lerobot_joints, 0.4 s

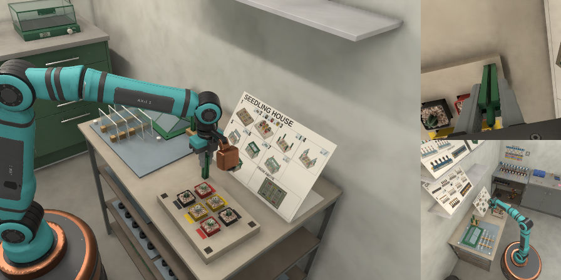R joints 41 11 93 0 76 60, 592 -459 107, 0 -1 -100, 98 -18 0, 20. Base. Camera -60 -1062 865, 60 54 -60, 69 -72 4
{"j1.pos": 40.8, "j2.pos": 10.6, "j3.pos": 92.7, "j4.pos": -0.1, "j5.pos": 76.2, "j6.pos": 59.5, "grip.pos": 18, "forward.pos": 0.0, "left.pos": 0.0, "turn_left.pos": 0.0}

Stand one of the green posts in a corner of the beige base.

{"j1.pos": 40.8, "j2.pos": 10.6, "j3.pos": 92.9, "j4.pos": 0.0, "j5.pos": 76.2, "j6.pos": 59.5, "grip.pos": 31, "forward.pos": 0.0, "left.pos": 0.1, "turn_left.pos": 0.0}
